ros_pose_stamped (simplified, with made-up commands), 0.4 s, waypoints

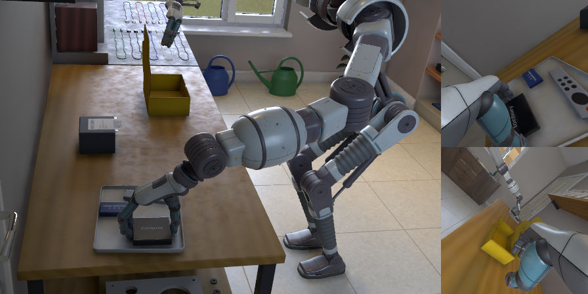R 692 -320 925, 31 22 -92, 12 95 27, 46, tips 21 25 153, 30 91 155, 6 91 155. L 872 716 783, 1 0 -100, -100 5 -1, 90, tips 21 -3 153, 30 -113 154, 6 -114 154. Base. Camera 1028 1817 1633, -24 -85 -48, -97 22 9
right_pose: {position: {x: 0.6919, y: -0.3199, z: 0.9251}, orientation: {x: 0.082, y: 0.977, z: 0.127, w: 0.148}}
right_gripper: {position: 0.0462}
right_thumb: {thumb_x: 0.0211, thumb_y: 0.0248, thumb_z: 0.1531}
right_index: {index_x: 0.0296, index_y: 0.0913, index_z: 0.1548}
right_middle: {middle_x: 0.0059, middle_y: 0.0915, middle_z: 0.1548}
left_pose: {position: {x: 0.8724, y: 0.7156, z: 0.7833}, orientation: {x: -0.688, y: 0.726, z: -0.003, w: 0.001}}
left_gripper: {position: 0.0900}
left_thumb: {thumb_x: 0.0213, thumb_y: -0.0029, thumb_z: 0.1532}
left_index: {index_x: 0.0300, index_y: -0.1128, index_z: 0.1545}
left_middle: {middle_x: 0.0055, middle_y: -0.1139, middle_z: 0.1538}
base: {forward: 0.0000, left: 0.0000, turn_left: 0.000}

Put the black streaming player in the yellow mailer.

right_pose: {position: {x: 0.6924, y: -0.3193, z: 0.9249}, orientation: {x: 0.082, y: 0.977, z: 0.127, w: 0.148}}
right_gripper: {position: 0.0465}
right_thumb: {thumb_x: 0.0212, thumb_y: 0.0245, thumb_z: 0.1531}
right_middle: {middle_x: 0.0059, middle_y: 0.0916, middle_z: 0.1547}
left_pose: {position: {x: 0.8714, y: 0.7059, z: 0.8345}, orientation: {x: -0.687, y: 0.726, z: -0.002, w: -0.002}}
left_gripper: {position: 0.0748}
left_thumb: {thumb_x: 0.0216, thumb_y: -0.0214, thumb_z: 0.1533}
left_index: {index_x: 0.0297, index_y: -0.1010, index_z: 0.1545}
left_middle: {middle_x: 0.0055, middle_y: -0.1084, middle_z: 0.1539}
base: {forward: -0.0001, left: 0.0000, turn_left: 0.000}
